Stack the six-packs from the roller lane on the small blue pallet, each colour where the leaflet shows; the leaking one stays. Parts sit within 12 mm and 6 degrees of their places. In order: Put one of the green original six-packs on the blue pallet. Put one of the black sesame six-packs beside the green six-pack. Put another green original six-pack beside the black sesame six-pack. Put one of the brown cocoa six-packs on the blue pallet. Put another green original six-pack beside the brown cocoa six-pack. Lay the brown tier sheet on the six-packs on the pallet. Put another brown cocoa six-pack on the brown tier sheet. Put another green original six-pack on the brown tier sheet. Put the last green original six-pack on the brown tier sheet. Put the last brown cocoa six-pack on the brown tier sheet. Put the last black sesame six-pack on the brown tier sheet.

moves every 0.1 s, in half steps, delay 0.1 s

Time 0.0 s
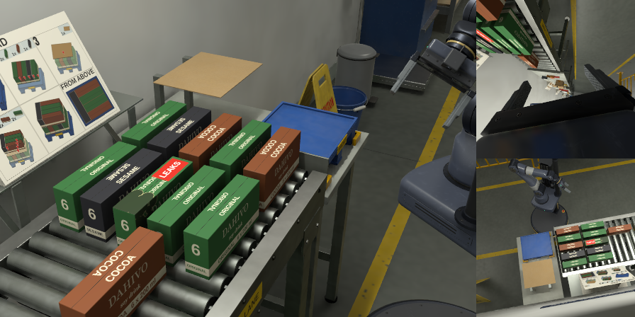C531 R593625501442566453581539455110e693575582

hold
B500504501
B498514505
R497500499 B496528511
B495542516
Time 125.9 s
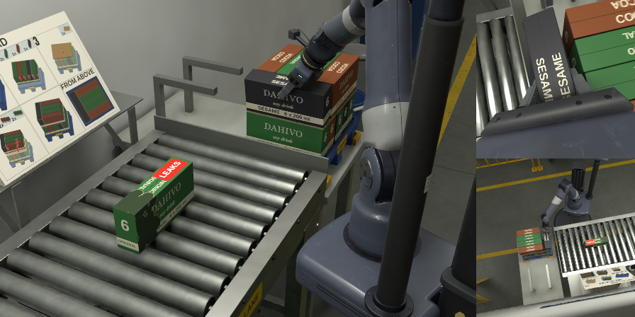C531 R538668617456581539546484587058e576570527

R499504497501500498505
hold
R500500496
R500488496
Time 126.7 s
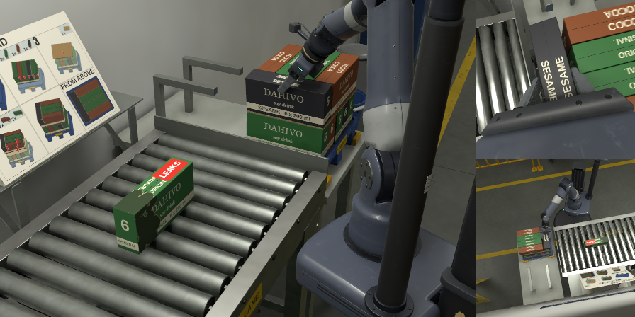C531 R538661617456581539546483587063e577569524

R499422490497500501500
R498418473496500502516
R496420447494500506500
R494442425491500506513
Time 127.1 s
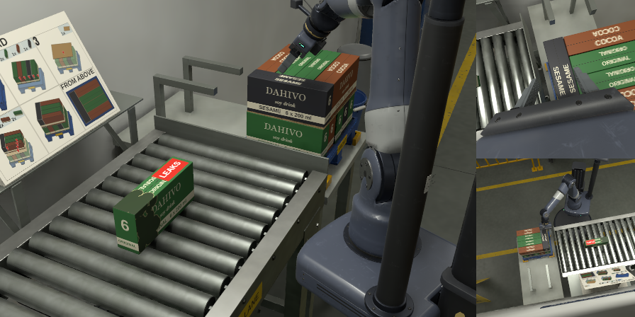C531 R538644614455581538546485587076e578565515

R492468405487500506500
R491492395486498507500
R491504392486498507500
R493508415488498504500
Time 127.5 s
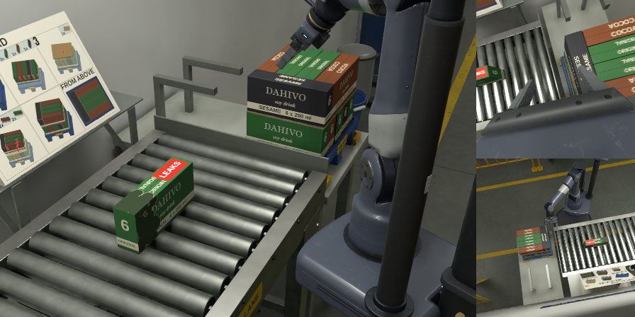C531 R536636595451581531547495588089e581562498

R496506462
R500502493497500501500
hold
hold
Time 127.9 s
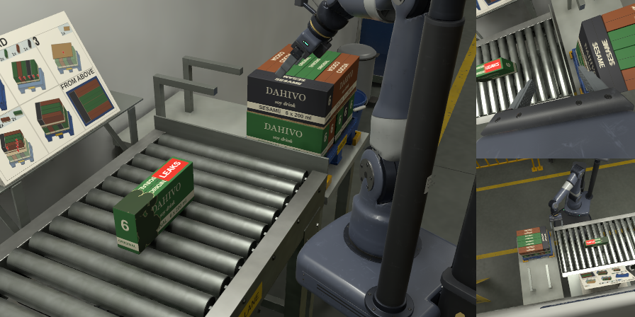C531 R535637584449582527547500589089e583562490

hold
R499500502
R497502501
hold
hold
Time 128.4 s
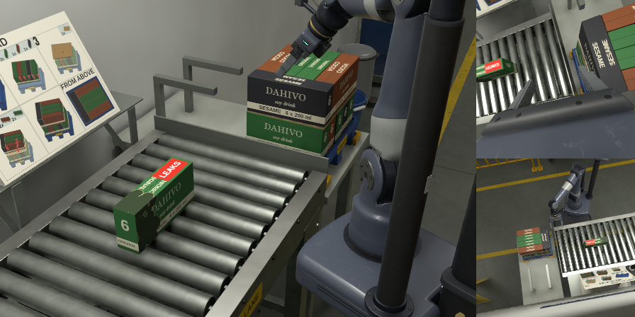C531 R534637584449582526547501589089e582562490

hold
hold
hold
hold
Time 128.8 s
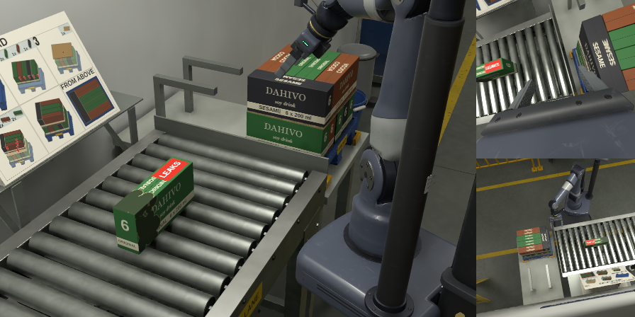C531 R534638584449582526547501589089e582562490

hold
hold
hold
hold
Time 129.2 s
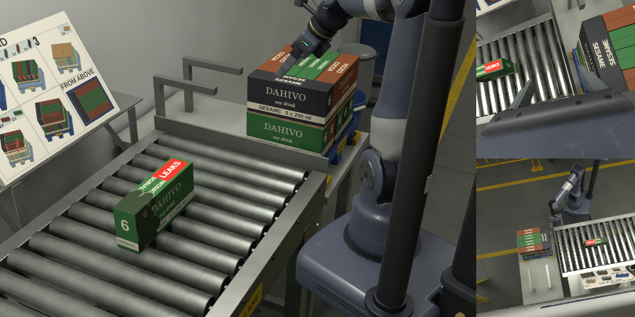C531 R534637584449582526547500589089e582562490

done
